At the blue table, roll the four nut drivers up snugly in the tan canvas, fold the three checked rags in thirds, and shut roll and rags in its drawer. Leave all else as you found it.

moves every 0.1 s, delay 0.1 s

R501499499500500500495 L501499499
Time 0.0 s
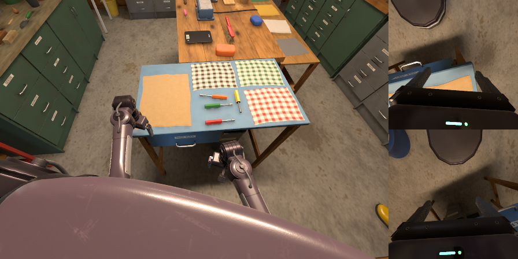C559 R536684308500600500404500527110e559621220 L436671352500600500404500527110e449621262

R505496496500495500500
R513492493500488500490
R518489490500484500500
R519487490500483500485
R519488490500483500500
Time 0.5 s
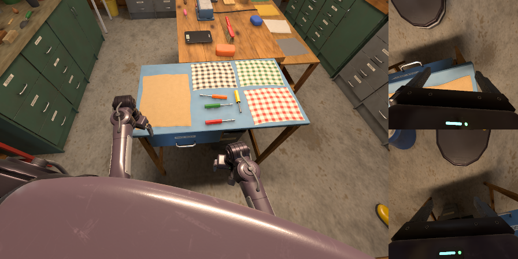C559 R542680305500600500400500509095e560621217 L436671352500600500404500527110e449621262

R518489490500484500495
R517489491500484500500 L500499499
R518488491500483500495
R514490493500487500500
R506496496500494500500
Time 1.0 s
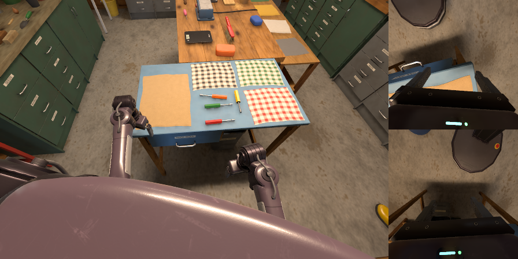C559 R552674301500600500403500477085e557620211 L436671352500600500404500527110e449621263

R502499498
hold
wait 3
R501499498
hold
hold
